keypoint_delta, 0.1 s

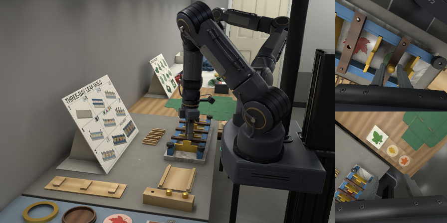R 259 258 1690, 0 100 0, 83 0 57, 57. L 103 498 1224, 0 100 0, 19 0 -98, 26. Base. Camera 570, 1 31 95, 100 -3 0

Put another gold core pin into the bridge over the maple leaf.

R500500500 L501483500500499493498499505 B500500500
